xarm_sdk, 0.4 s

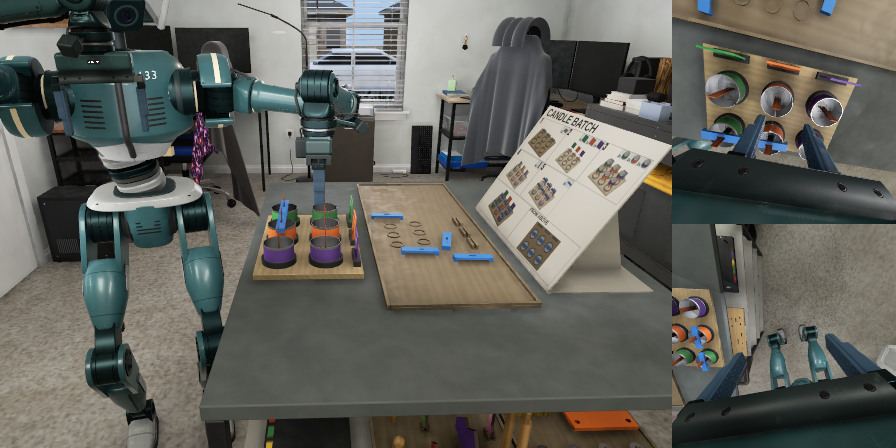R 416 1 275, 0 0 -100, 0 -100 0, 110. L 449 372 124, 0 0 -100, 96 -29 0, 51. Base. Camera 1312 128 430, -88 28 -38, 31 95 0
right.set_servo_cartesian([416.2, 1.3, 275.1, -179.9, 0.0, 0.0])
right.set_gripper_position(850)
left.set_servo_cartesian([448.9, 372.1, 124.2, 179.8, 0.1, 72.9])
left.set_gripper_position(393)
base.move(0.0, 0.0, 0.0)

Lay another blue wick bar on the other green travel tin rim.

right.set_servo_cartesian([416.4, 1.1, 275.1, -180.0, 0.0, -0.1])
left.set_servo_cartesian([496.0, 466.6, 118.8, 180.0, -0.5, 70.7])
left.set_gripper_position(227)
base.move(0.1, 0.0, 0.0)
